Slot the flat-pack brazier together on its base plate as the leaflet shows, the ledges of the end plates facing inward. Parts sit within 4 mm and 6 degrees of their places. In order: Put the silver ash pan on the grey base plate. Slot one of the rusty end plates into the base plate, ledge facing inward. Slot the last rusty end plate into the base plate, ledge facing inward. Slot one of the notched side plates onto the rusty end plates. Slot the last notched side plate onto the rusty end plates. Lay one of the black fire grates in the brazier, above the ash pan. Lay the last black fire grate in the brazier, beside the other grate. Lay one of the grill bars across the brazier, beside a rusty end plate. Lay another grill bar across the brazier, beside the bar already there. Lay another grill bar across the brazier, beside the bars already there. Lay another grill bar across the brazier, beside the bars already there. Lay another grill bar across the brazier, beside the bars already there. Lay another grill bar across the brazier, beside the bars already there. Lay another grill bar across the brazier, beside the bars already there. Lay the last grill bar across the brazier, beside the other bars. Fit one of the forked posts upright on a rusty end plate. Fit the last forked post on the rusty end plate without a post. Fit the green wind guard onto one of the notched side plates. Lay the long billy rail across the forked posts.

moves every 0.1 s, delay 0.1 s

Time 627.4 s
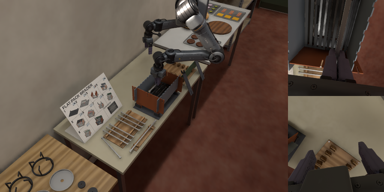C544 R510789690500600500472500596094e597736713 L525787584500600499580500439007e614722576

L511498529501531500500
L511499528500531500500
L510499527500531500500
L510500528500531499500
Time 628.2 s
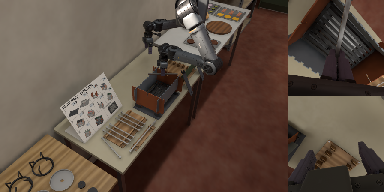C544 R510789690500600500472500596094e597736713 L536787609500600500493500400007e601721547

L510508526500530500500
L508514523501524499500
L506517518501516499500
L504511509500508500500
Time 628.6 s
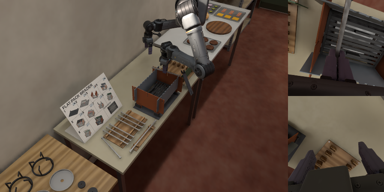C544 R510789690500600500472500596094e597736713 L540791620500600500451500413007e589726545

hold
L500500499
L500500501
hold
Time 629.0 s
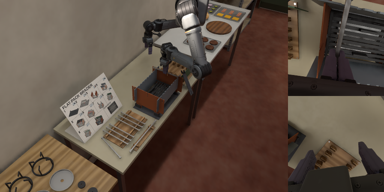C544 R510789690500600500472500596094e597736713 L541794623500600500445500417007e586727545

L499503500
L500507501
L500509502
L500510501
